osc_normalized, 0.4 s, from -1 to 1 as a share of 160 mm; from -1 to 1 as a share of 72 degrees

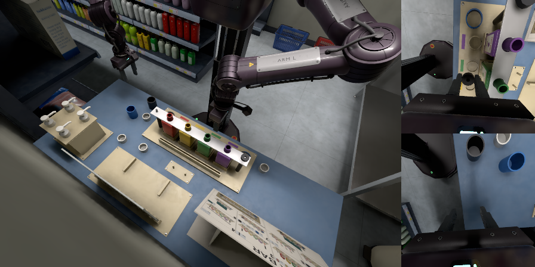R 318 -351 100, 0 0 -100, 100 0 0, 56. L 354 169 121, -1 0 -100, 100 0 -1, 29. Base. Camera 765 307 719, -48 -25 -84, -53 85 4

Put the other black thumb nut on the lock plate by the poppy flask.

[0.000, -0.002, -0.001, 0.000, 0.000, 0.000, -0.01, 0.143, -0.647, 0.154, 0.000, 0.000, 0.000, 1.00, 0.000, 0.000, 0.000]
